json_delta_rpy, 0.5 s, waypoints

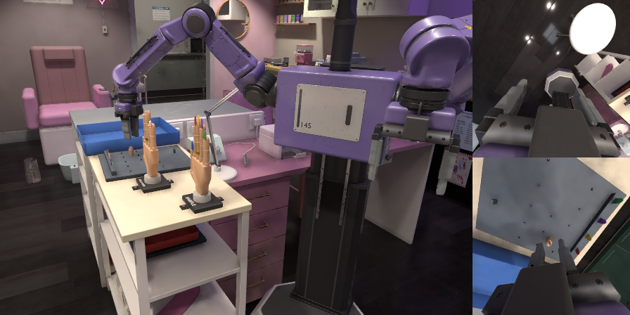R 250 -682 103, 0 0 -100, 100 7 0, 29. L 504 248 245, 0 0 -100, 0 -100 0, 94. Base. Camera 1115 268 475, -81 -47 -35, -51 86 2

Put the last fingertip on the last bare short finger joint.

{"right": {"position": {"x": -9.7, "y": -16.6, "z": -28.9}, "rotation": {"roll": -0.5, "pitch": 0.2, "yaw": 3.0}}, "left": {"position": {"x": 0.3, "y": 0.3, "z": -0.3}}}
